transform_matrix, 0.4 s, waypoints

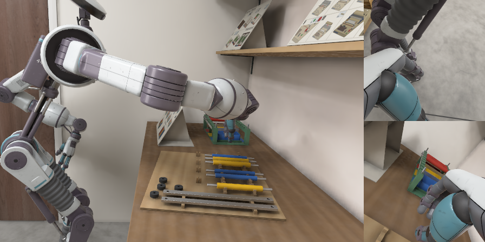R 731 -336 928, 11 20 -97, 42 88 23, 24, tips 21 36 153, 34 80 154, 9 80 154. L -4 355 619, -53 33 -78, -1 92 39, 119, tips 21 14 152, 30 -130 154, 6 -130 154. Base. Camera -14 -1360 1280, 42 88 -23, 91 -42 6
right matrix: -0.902 0.418 0.110 0.731 0.432 0.879 0.202 -0.336 -0.012 0.229 -0.973 0.928; gripper: 0.024; thumb: 0.021 0.036 0.153; index: 0.034 0.080 0.154; middle: 0.009 0.080 0.154
left matrix: -0.849 -0.013 -0.528 -0.004 -0.219 0.919 0.329 0.355 0.481 0.395 -0.783 0.619; gripper: 0.119; thumb: 0.021 0.014 0.152; index: 0.030 -0.130 0.154; middle: 0.006 -0.130 0.154
base: 0.000 0.000 0.000

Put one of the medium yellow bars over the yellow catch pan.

right matrix: -0.890 0.448 0.081 0.681 0.455 0.879 0.142 -0.426 -0.007 0.163 -0.987 0.921
left matrix: -0.849 -0.013 -0.528 -0.004 -0.219 0.918 0.330 0.355 0.481 0.395 -0.783 0.619
